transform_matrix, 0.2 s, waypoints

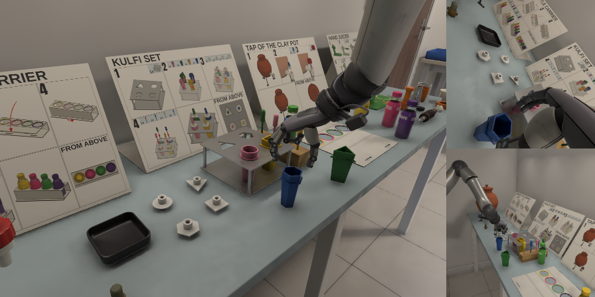R 273 -497 113, 0 0 -100, 94 -33 0, 55, tips 13 5 105, 20 73 106, 5 73 106, -8 34 55. Base. Camera 389 27 399, 5 -89 -46, -100 -6 2
matrix: 0.333 0.943 0.003 0.273 0.943 -0.333 0.003 -0.497 0.004 0.002 -1.000 0.113; gripper: 0.055; thumb: 0.013 0.005 0.105; index: 0.020 0.073 0.106; middle: 0.005 0.073 0.106; ring: -0.008 0.034 0.055
base: 0.000 0.000 0.000

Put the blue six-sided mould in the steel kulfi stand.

matrix: 0.333 0.943 0.003 0.273 0.943 -0.333 0.004 -0.497 0.005 0.001 -1.000 0.111; gripper: 0.052; thumb: 0.013 0.008 0.105; index: 0.020 0.071 0.105; middle: 0.005 0.070 0.106; ring: -0.008 0.034 0.054
base: 0.000 0.000 0.001
